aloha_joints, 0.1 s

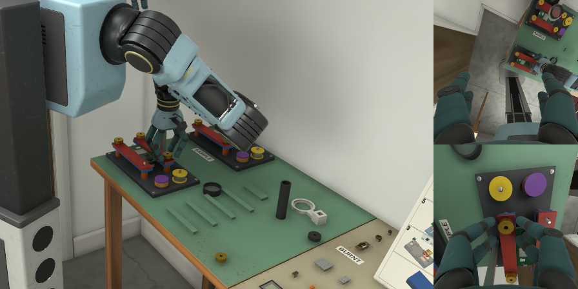R joints 37 34 -68 115 -133 95 96, 353 -91 67, 0 0 -100, -89 45 0, 33, tips 18 -24 131, 19 24 131, -19 24 131, -19 -24 131. L joints 128 36 -97 104 -57 97 -22, 397 107 438, 0 0 -100, 0 -100 0, 112, tips 19 66 131, 19 -66 131, -19 -66 131, -19 66 131. Torso joints 756. Base. Camera -737 -825 759, 79 42 -45, 50 -86 8
[2.226, 0.637, -1.701, 1.822, -0.998, 1.697, -0.383, 1.00, 0.019, 0.066, 0.131, 0.019, -0.066, 0.131, -0.019, -0.066, 0.131, -0.019, 0.066, 0.131, 0.646, 0.602, -1.193, 2.001, -2.330, 1.661, 1.677, 0.29, 0.018, -0.024, 0.131, 0.019, 0.024, 0.131, -0.019, 0.024, 0.131, -0.019, -0.024, 0.131, 0.756, 0.000, 0.000, 0.000]

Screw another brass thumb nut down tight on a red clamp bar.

[2.226, 0.636, -1.701, 1.822, -0.998, 1.697, -0.383, 1.00, 0.019, 0.066, 0.131, 0.019, -0.066, 0.131, -0.019, -0.066, 0.131, -0.019, 0.066, 0.131, 0.756, 0.638, -1.318, 2.020, -2.261, 1.601, 1.062, 0.29, 0.018, -0.025, 0.131, 0.019, 0.025, 0.131, -0.019, 0.024, 0.131, -0.019, -0.024, 0.131, 0.756, 0.000, 0.000, 0.000]
